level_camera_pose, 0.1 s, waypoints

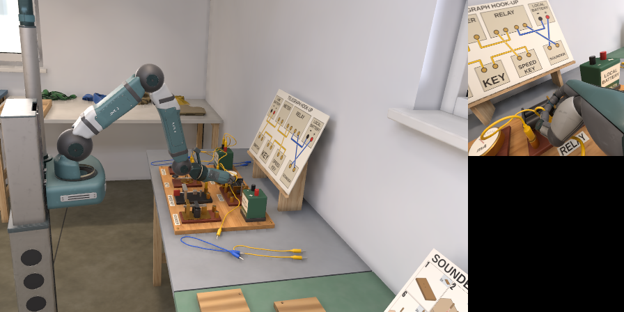R 25 672 1609, 38 52 76, 90 -1 -44, 0, tips 20 38 103, 20 51 106, 7 44 67. Base. Camera 755, 2 33 94, 100 -7 0
R506668652538552576590499456000t500500500i500500500m500500500 B500500500

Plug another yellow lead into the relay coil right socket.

R506673652537553576590499457000t500514494i503486492m500500499 B501500500
